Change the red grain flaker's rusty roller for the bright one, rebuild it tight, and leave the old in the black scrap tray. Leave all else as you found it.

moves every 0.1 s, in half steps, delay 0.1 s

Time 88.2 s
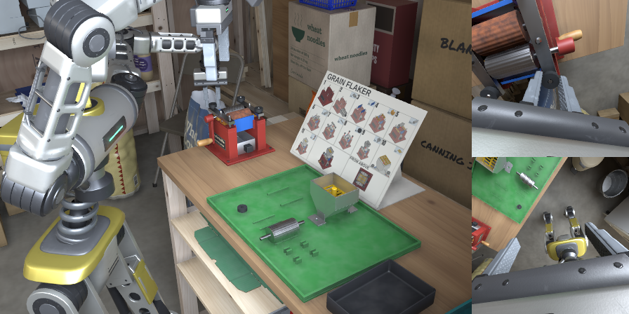C528 R487583489500600500482500402110e436549442 L472669648500600500401500489028e407602619

L502500500500380498500
L502500500500380498500e502494500
L502500500500380500500
L502500500500380500500
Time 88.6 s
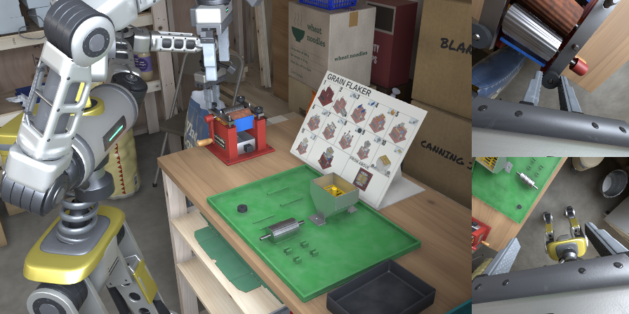C528 R487583489500600500482500402110e436549442 L472669648500600500445500416028e408601619

L502500500500380498500
L502500500500380498500e500492498
L502500500500380500500
L502500500500380500500
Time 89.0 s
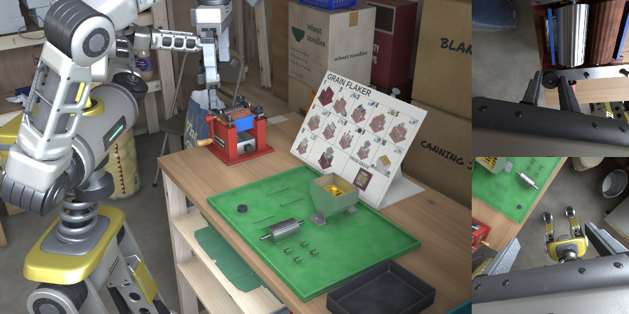C528 R487583489500600500482500402110e436549442 L472668648500600500530500405028e408598618

L502500500500380498500e504492499
L502500500500380500500
L502500502500380500500
L502500502500380498500
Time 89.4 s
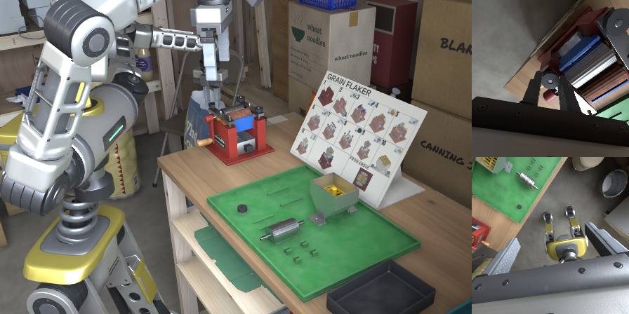C528 R487583489500600500482500402110e436549442 L472668648500600500593500463028e409596618

L502500502500380500500e504488497
L500500502500380500500
L500500500500380498500
L500500500500380500500e505486495
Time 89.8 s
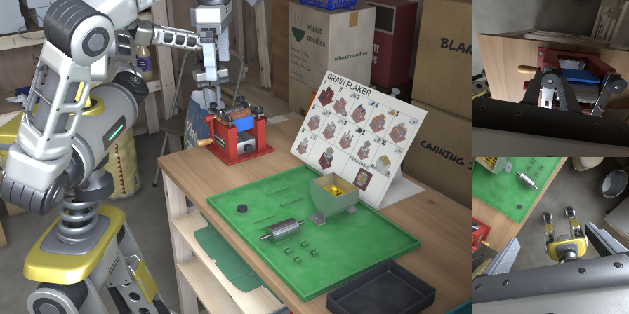C528 R487583489500600500482500402110e436548442 L472668648500600500588500548028e411593617

L500500500500380500500
L500500500500380500500
L500500500500380500500e512482496
L500500500500406500500
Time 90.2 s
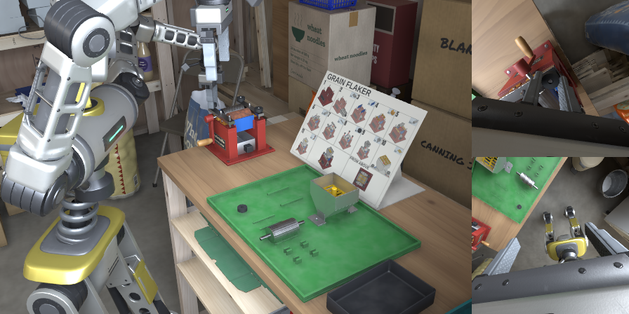C528 R487583489500600500482500402110e436549442 L472668648500600500518500598028e412589616

L500500500500454500500
L500500500500488500500
hold
hold
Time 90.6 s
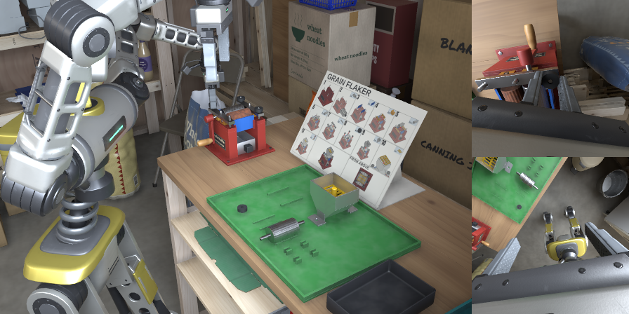C528 R487583489500600500482500402110e437549442 L472668648500600500487500599028e413587616

L500500500500500500510
hold
hold
hold
L500500500500526500500
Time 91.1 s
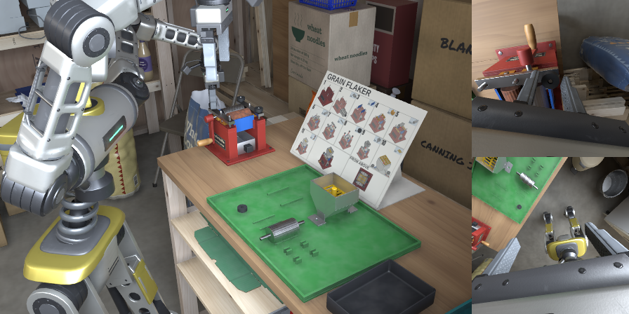C528 R487583489500600500482500402110e436549442 L472668648500600500487500599038e413587616

L500500500500574500500
L500500500500608500500e489520506
L500500500502618500500
L500500500502620500500
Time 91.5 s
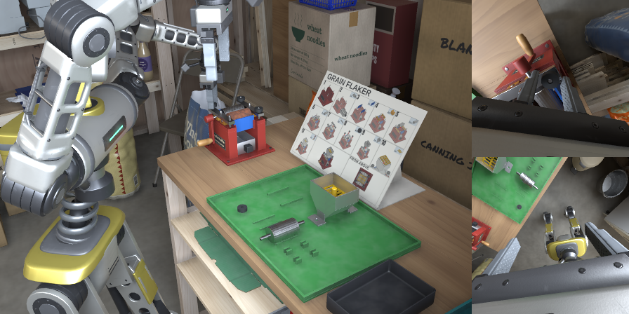C528 R487583489500600500482500402110e436549442 L472668648500600500532500595038e412589616

L500500500500620500500e491520506
L500500500500620500500
L500502500500620500500
L500500500500620502500
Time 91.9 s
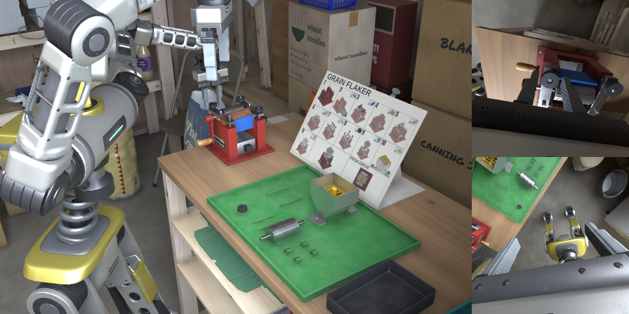C528 R487583489500600500482500402110e436548442 L472668648501600500594499535038e410593617

L500500500502620500500e492518503
L500500500502620500500
L500500500500618500500
L500500500500618500500
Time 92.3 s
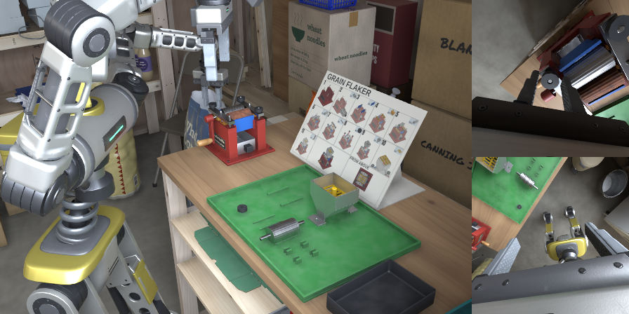C528 R487583489500600500482500402110e436549442 L472668648500600500587500450038e409596618

L500500500500620500500e494516503
L500500500500620500500
L500500500500620500500
L500500500500620502500
